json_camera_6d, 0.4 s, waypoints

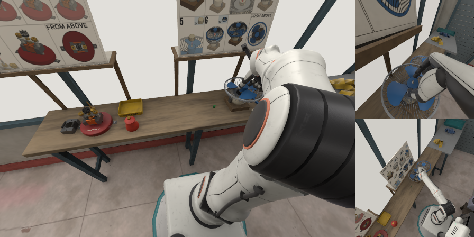R 384 -186 719, -14 27 95, 93 -28 22, 23, tips 21 35 176, 21 94 178, 10 64 89, -15 61 79, -31 59 72. Base. Camera 1369, 0 -63 -77
{"arm": {"position": [0.384, -0.186, 0.719], "rotation": [-0.325, -0.922, 0.212, 0.934, -0.279, 0.221], "gripper": 0.023, "thumb": [0.021, 0.035, 0.176], "index": [0.021, 0.094, 0.178], "middle": [0.010, 0.064, 0.089], "ring": [-0.015, 0.061, 0.079], "little": [-0.031, 0.059, 0.072]}, "base": [0.000, 0.000, 0.000]}

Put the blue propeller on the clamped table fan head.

{"arm": {"position": [0.383, -0.186, 0.719], "rotation": [-0.325, -0.922, 0.212, 0.935, -0.279, 0.221], "gripper": 0.025, "thumb": [0.021, 0.033, 0.176], "index": [0.021, 0.096, 0.178], "middle": [0.010, 0.063, 0.090], "ring": [-0.015, 0.061, 0.079], "little": [-0.030, 0.059, 0.072]}, "base": [0.000, 0.000, 0.000]}
